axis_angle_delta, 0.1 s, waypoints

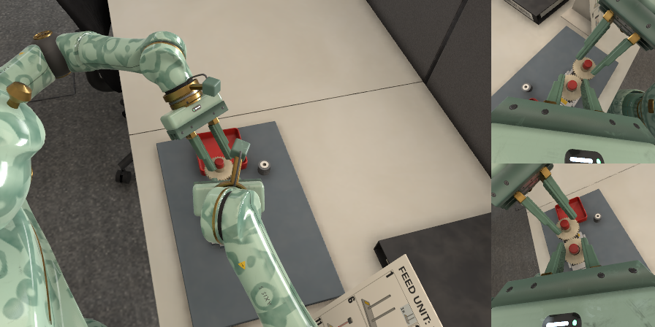R 510 3 177, 36 61 -70, 86 -51 0, 31. L 529 58 178, 8 -71 -70, -99 -11 -1, 32. Camera 264 -371 866, 35 46 -81, 82 -57 3

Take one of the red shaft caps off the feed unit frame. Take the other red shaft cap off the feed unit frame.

right position: 0.0 -0.1 -0.1; rotation: -0.32 0.14 0.94 0.8; gripper: 0.0
left position: 0.0 0.1 0.0; rotation: -0.82 -0.50 -0.27 0.2; gripper: 0.0
